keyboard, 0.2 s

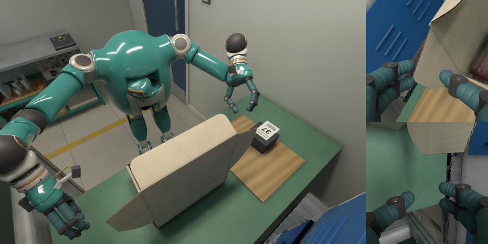R -273 496 107, 40 85 -34, 54 -52 -66, 30, tips 0 -24 146, 12 23 147, -12 23 147. L 191 430 438, 4 55 -83, -79 52 31, 30, tips 0 24 145, 12 -23 146, -12 -23 146. Base. Camera 808, -2 75 66, 100 3 0

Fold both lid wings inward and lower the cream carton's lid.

R> d11 r5 s8 i6 e6 l10 x1 L> d40 f19 s6 k3 e4 j10 x1
